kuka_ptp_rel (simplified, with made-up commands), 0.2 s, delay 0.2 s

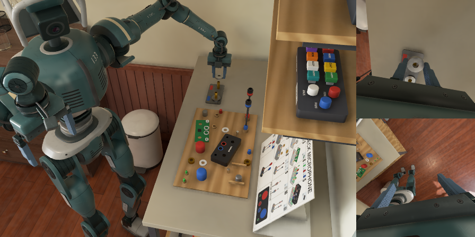R joints -8 131 41 110 -41 98 -137, 321 -264 534, 0 0 -100, 0 -100 0, 110. L joints 76 96 -122 66 -67 50 -105, 205 703 75, 0 1 -100, 92 40 0, 41. Torso joints 501. Base. Camera 931 -518 1152, -46 55 -69, 80 59 -6

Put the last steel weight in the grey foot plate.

L: PTP_REL {A1 -0.19, A2 -0.02, A3 0.23, A4 0.91, A5 -0.72, A6 -0.29, A7 1.13}
L: GRIP(28.2)
